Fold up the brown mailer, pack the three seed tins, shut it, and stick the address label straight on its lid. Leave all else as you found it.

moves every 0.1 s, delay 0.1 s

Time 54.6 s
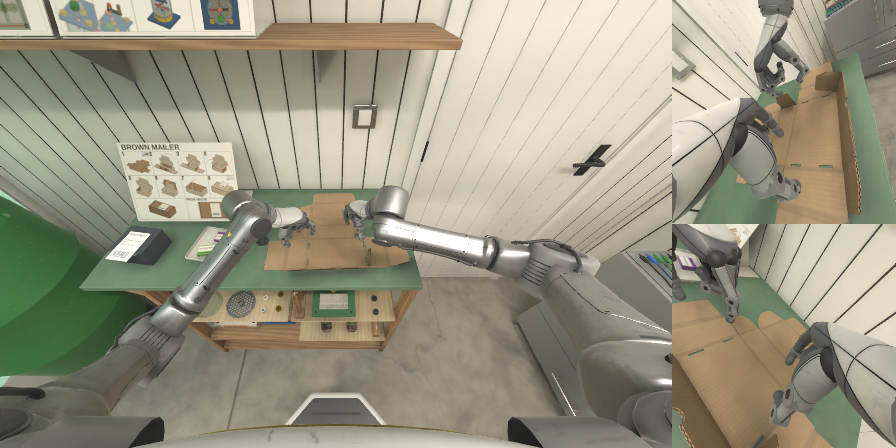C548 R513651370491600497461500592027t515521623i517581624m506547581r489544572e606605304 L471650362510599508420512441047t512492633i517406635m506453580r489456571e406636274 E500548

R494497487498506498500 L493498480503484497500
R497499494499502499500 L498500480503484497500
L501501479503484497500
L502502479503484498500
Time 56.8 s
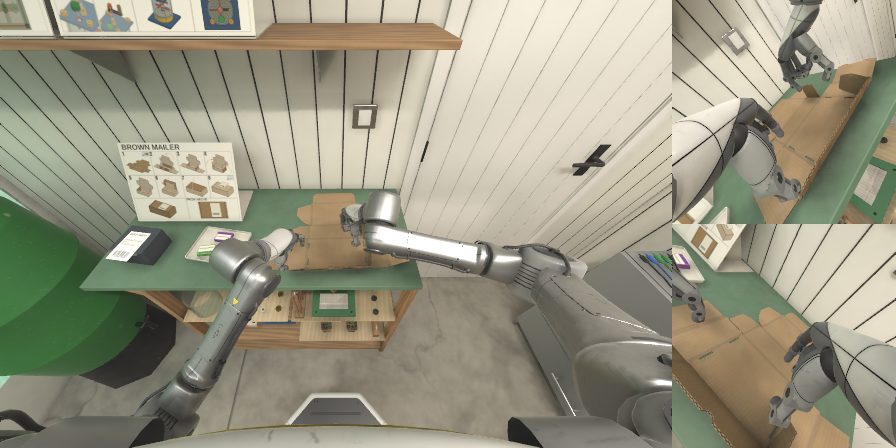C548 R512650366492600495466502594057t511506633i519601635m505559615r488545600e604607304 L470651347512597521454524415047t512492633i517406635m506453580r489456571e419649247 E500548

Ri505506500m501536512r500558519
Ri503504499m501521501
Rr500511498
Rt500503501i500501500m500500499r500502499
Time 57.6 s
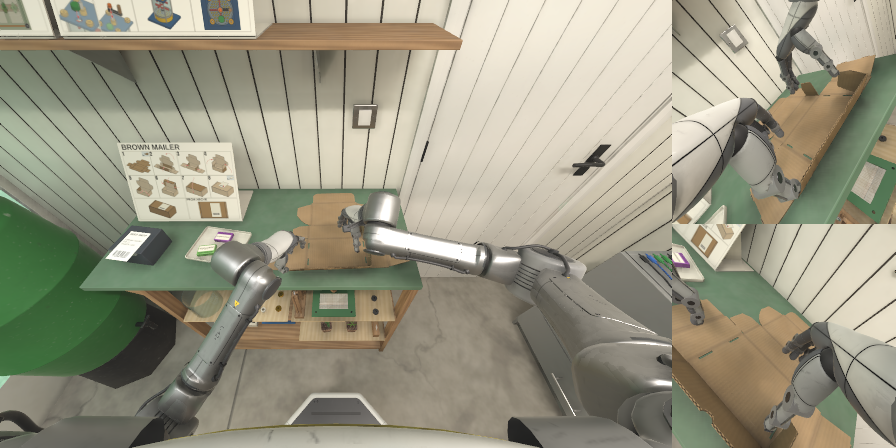C548 R512652366492600496466502594089t510499634i525605636m507602636r489605631e603608303 L470655347512597521454524415047t512492633i517406635m506453580r489456571e419650243 E500548

R500520498t501508500i500491500m500495500r500490500e497507496 L500523498
R499523498t501508500i500490500m500495500r500495500 L500517498501499500500
R499524498t500502500i500497500m500496500r500495500 L499509498
R500522498t500502500i500497500
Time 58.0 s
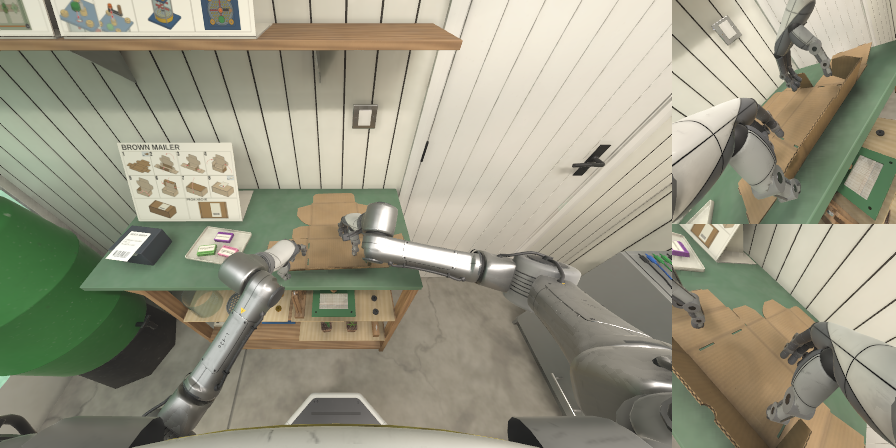C548 R511662366492600495466502594067t512509634i525593636m507593636r489595631e602613301 L470664346511597521454524414047t512492633i517406635m506453580r489456571e420650239 E500548

R501518499i500499500r500497500 L500499499
R500515499t500514499i500492499m500496499
R499511498t500499500i500500499m500500499
R500508499t500498500i500501500m500501500
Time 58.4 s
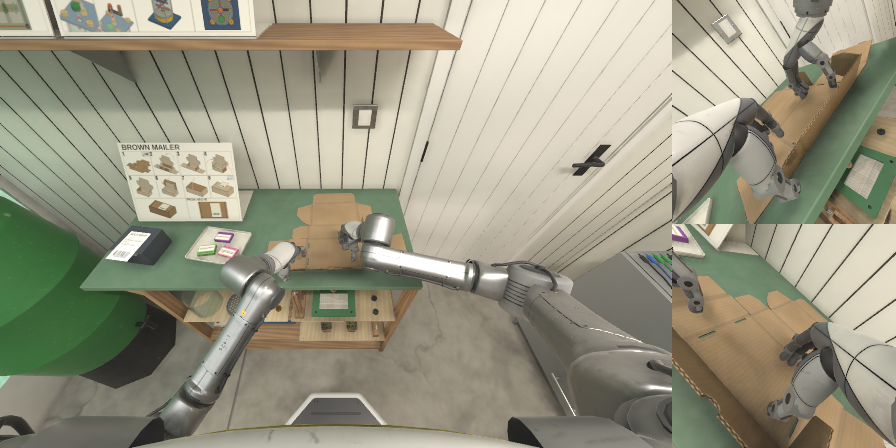C548 R511670366492600495466502594056t513516634i525588635m507589635r489591631e601616298 L470665346511597522454524414047t512492633i517406635m506453580r489456571e420650239 E500548

R500507499
R500507499
R501507499
R501507499
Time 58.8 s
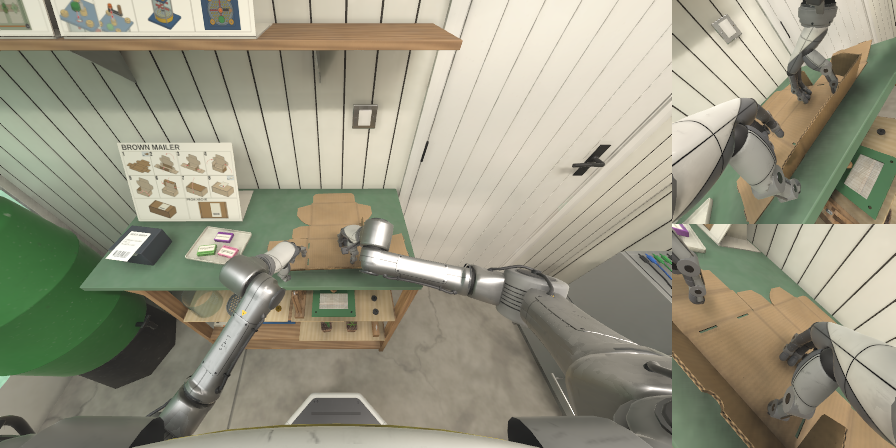C548 R511674366492600496466502594063t512511634i525591636m507591635r489591631e600618297 L470665347511597522454524414047t512492633i517406635m506453580r489456571e420650239 E500548

R501509498
R501511498
R501511498
Rm500501502
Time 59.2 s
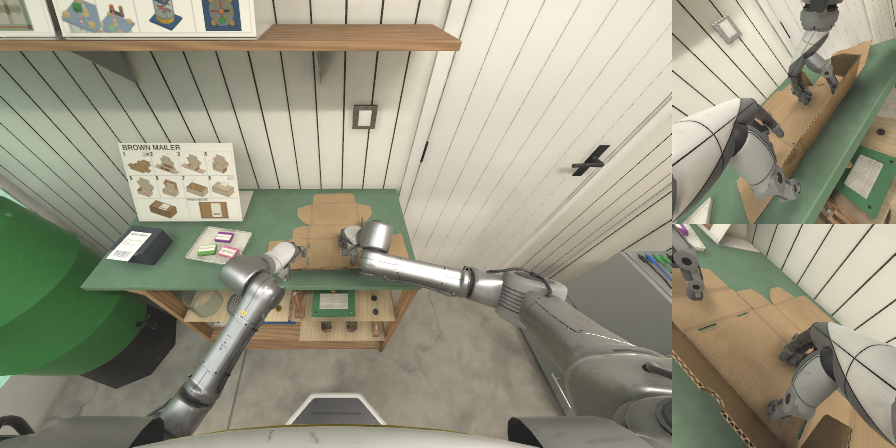C548 R511674367492600497466500594063t512511634i525591636m507590634r489591631e599618298 L470665347511597522454525414047t512492633i517406635m506453580r489456571e420650240 E500548

R501511498
Rt500501500m499502503
hold
Rm499503504
Rm500504504
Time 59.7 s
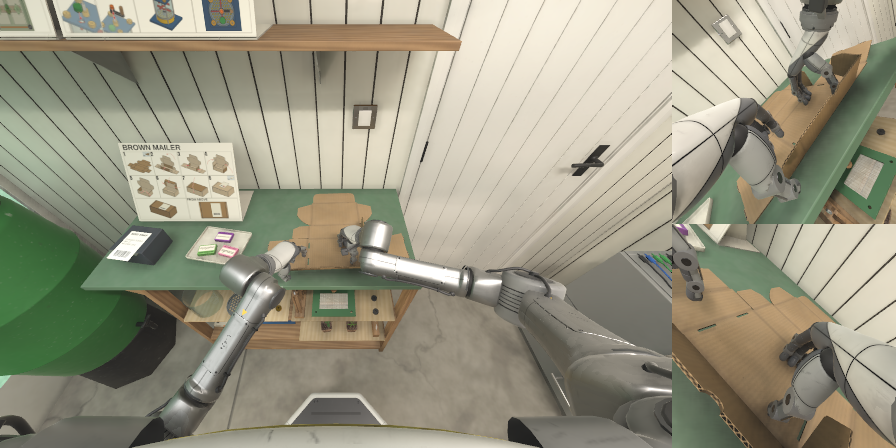C548 R511674367492600497466500594064t512510634i525591636m506589634r489591631e599618298 L470665347511597522454525414047t512492633i517406635m506453580r489456571e420650240 E500548

L500500501
Rt500503500m500505504
hold
Rm500506504
Rt501503499m500507503
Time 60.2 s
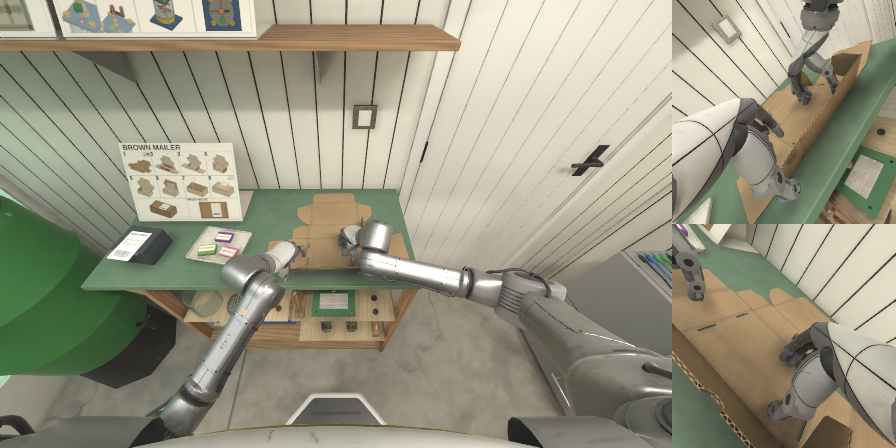C548 R511674367492600498466499594063t512510634i525591636m506589635r489591631e599619298 L470665348511597522454525414047t512492633i517406635m506453580r489456571e420650240 E500548

Rt501504499 L500501504500501500500
Rm500508503 L500503512500503500500
Rt500501500 L501503520501506499500
L503501524502510498500
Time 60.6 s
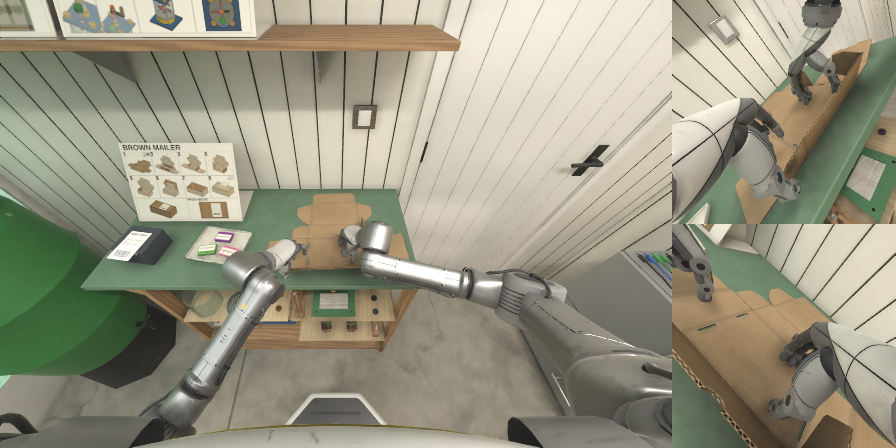C548 R511674367492600499466498594060t513513633i525591636m507589635r489591631e599619298 L470666353513597522450525417047t512492633i517406635m506453580r489456571e417649246 E500548

Rt500500501m499509504 L504499524503513498500
Rt500499501 L506496522504515497500
Rm499510503 L510494519504516496500t500499500
L516494515504517496500
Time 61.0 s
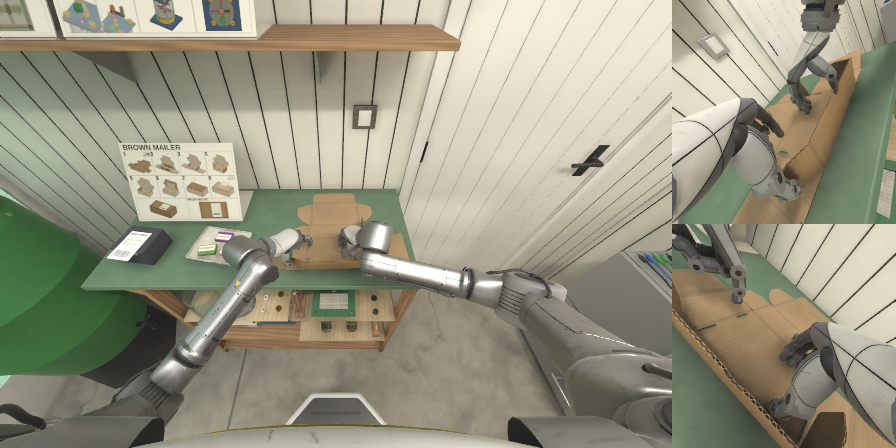C548 R511674367492600499466498594060t512513634i525591636m506589635r489591631e600619298 L474665362521595523435531431048t512493633i517406635m506453580r489456571e408643259 E500548

Rt500498500m500511503 L521494510504517496500e488487527
L523494505503516496500t500498500
Rm500512503 L524496500501515497500
Rt500497500 L523498495500514499500
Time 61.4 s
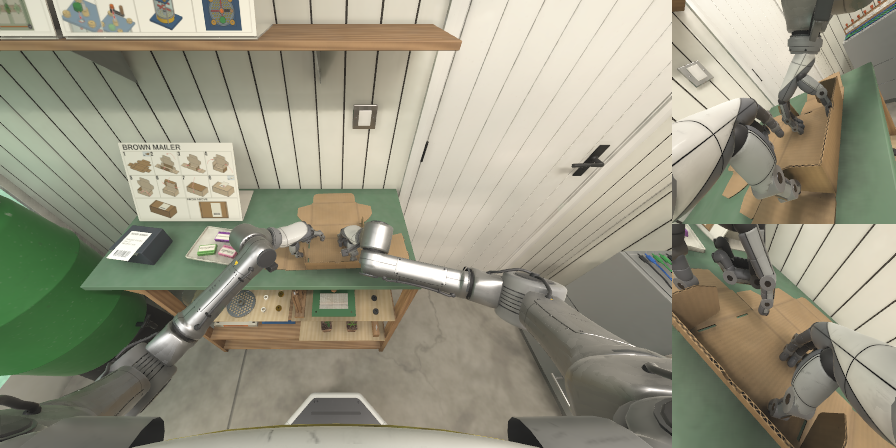C548 R511674367492600499466499594060t512513634i525591636m506589635r489591631e600619297 L484662364531593520422537450047t512493633i517406635m506453580r489456571e403638270 E500548

Rm500513503 L522499491500513499500
L518500489500511499500t501498501
Rt499496500m500514503 L513501488500509500500
L511502488499508500500t501497500
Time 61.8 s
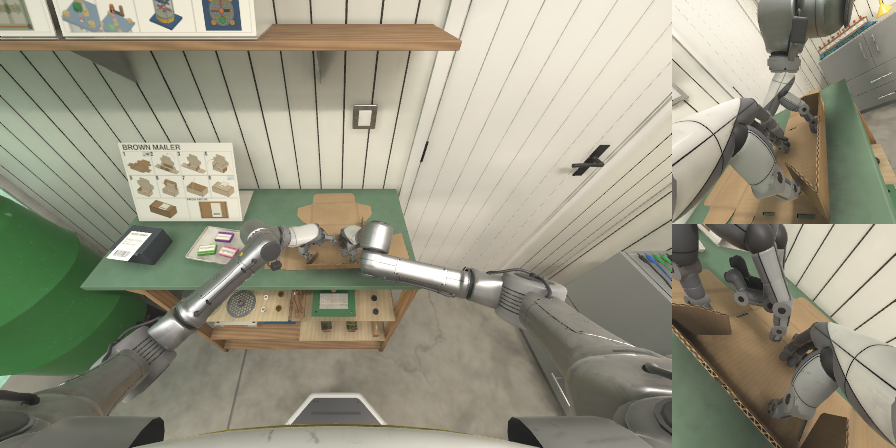C548 R511674367492600499466499594061t512513634i525591636m506589635r489591631e600619297 L492662359534593515414537464047t512493633i517406635m506453580r489456571e402635275 E500548

Rm500514503 L510503488499507499500
Rt499496500m500515503 L509503489500507499500
L507502491500505500500
L504501495
